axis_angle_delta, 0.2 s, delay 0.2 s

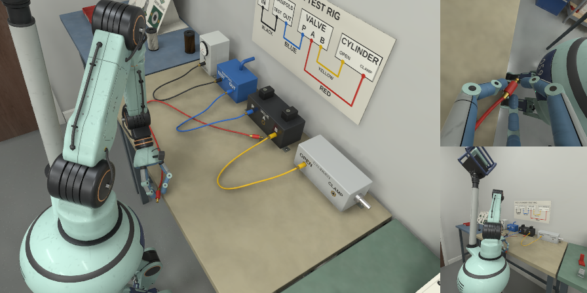R 154 77 11, -5 -71 -70, -99 14 -6, 28, tips 0 -21 145, 20 11 147, -20 11 147. Base. Camera 45 -589 924, 31 61 -73, 90 -43 2

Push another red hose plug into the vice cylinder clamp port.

position: 0.1 0.1 -0.6; rotation: 0.80 0.57 0.20 0.6; gripper: 0.7; thumb: 0.0 0.6 -0.2; index: -1.1 -0.6 -0.5; middle: 1.1 -0.6 -0.5
